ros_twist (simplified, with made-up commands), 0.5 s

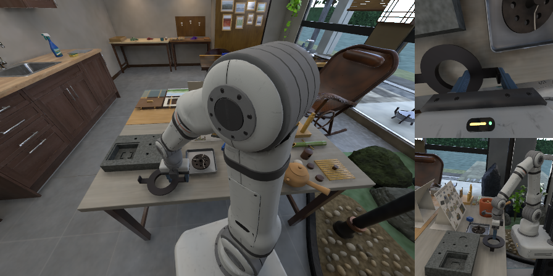R 355 165 46, 0 -1 -100, -25 -97 1, 65. Base. Camera 4 128 606, 71 -19 -68, -27 -96 0

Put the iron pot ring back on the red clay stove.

twist: {linear: {x: -0.003, y: -0.100, z: 0.102}, angular: {x: 0.01, y: 0.00, z: 0.00}}
gripper: {position: 0.055}
cmd_vel: {linear: {x: 0.000, y: 0.000}, angular: {z: 0.000}}
